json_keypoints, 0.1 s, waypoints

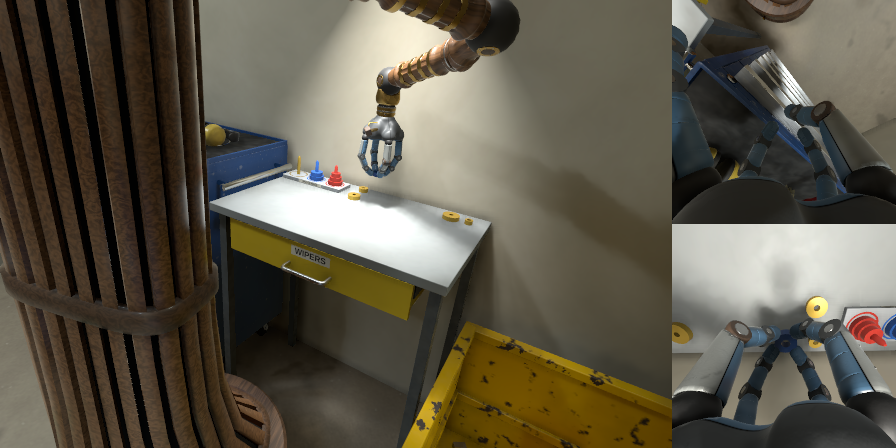R 651 -344 969, -1 0 -100, 87 50 -1, 27, tips 0 -21 179, 25 0 178, 0 26 178, -23 0 179. L 398 338 1033, 0 0 -100, -99 14 0, 20, tips 0 14 179, 140 0 161, 0 -26 179, -45 0 179. Base. Camera -623 -560 1342, 88 24 -41, 30 -95 8
{"right": {"points": [651.7, -344.2, 1089.4, 630.5, -356.2, 969.6, 671.6, -332.6, 969.3], "thumb": [0.0, -20.5, 178.6], "index": [24.6, 0.4, 178.1], "middle": [0.1, 26.5, 178.1], "ring": [-22.5, -0.2, 178.5]}, "left": {"points": [398.2, 337.8, 1153.3, 378.5, 340.7, 1033.2, 418.3, 335.1, 1033.3], "thumb": [0.0, 14.3, 178.7], "index": [139.8, -0.1, 160.9], "middle": [0.0, -25.6, 179.3], "ring": [-44.6, 0.1, 178.9]}, "base": [0.0, 0.0, 0.000]}

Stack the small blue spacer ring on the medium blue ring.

{"right": {"points": [672.8, -294.0, 1096.8, 658.9, -301.5, 976.7, 687.4, -285.1, 976.9], "thumb": [0.0, -10.1, 173.0], "index": [10.2, -0.4, 170.8], "middle": [0.0, 12.4, 171.0], "ring": [-7.4, -0.2, 170.3]}, "left": {"points": [397.9, 337.7, 1153.6, 377.7, 340.4, 1033.5, 418.6, 334.7, 1033.6], "thumb": [0.0, 13.8, 178.7], "index": [139.9, -0.1, 160.9], "middle": [0.9, -26.0, 179.6], "ring": [-45.0, 0.1, 179.5]}, "base": [0.5, 0.2, 0.000]}
